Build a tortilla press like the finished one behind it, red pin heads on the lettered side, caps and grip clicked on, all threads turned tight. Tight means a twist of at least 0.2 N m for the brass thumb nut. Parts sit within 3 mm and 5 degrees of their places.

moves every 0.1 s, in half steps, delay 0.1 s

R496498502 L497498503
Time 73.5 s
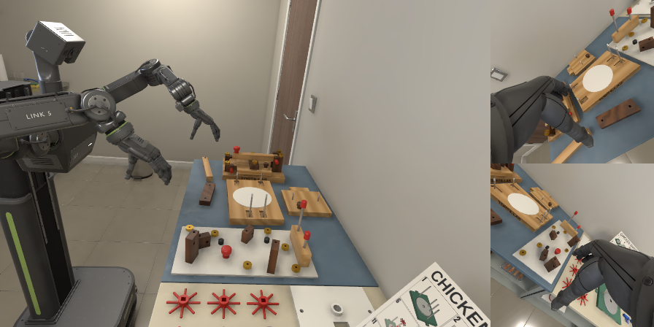C524 R446587406500600500600500508081t513490603i518589604m503590605r489590602l476588586e360554363 L468593508500600500400500492081t513510603i518411604m503410605r489410602l476412586e401543569

R496494502 L497494503
R496480502e502478501 L497480503e501484498
R499460502e502460501 L497460500e501464498
R499442502e502442501 L497442500e501448498
R496434502e503436503 L496436502e501442498
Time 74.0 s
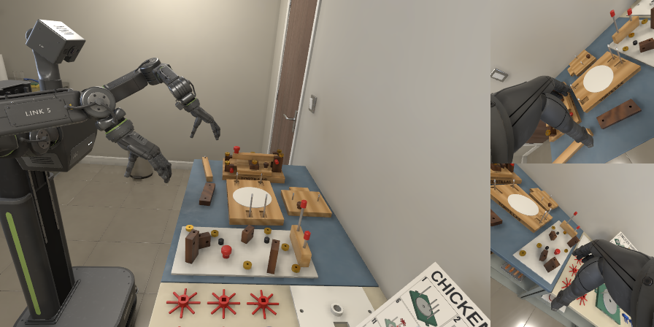C524 R446584406500600500600500508081t513490603i518589604m503590605r489590602l476588586e359552363 L468590508500600500400500492081t513510603i518411604m503410605r489410602l476412586e401541569

R496436502e502436501 L497436503e501442498
R496446502e503442500 L497446503e503444500
R497464503e503458500 L499464502e503458500
hold
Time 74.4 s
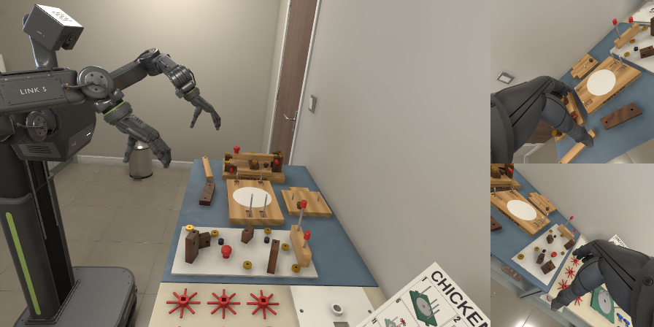C524 R445574406500600500600500508081t513490603i518589604m503590605r489590602l476588586e360542363 L468580508500600500400500492081t513510603i518411604m503410605r489410602l476412586e401531569

hold
hold
hold
B502497500
